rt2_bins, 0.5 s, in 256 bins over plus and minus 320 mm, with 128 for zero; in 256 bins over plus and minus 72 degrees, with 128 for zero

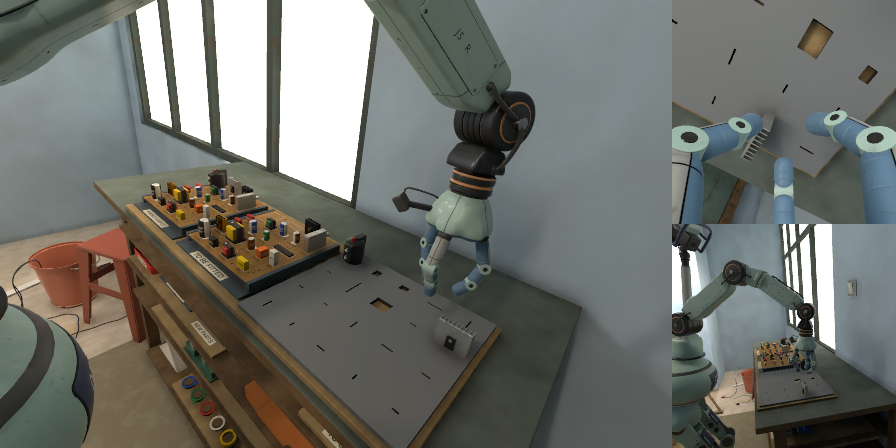R 508 -253 912, -10 1 -100, 100 0 -10, 42, tips 0 -29 147, 25 15 147, -26 15 146. Base. Camera 64 -404 1197, 69 59 -42, 68 -73 9

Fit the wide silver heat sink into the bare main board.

0 125 110 118 128 128 128 179 128 128 128 128 128 128 128 128 128 128 128 128
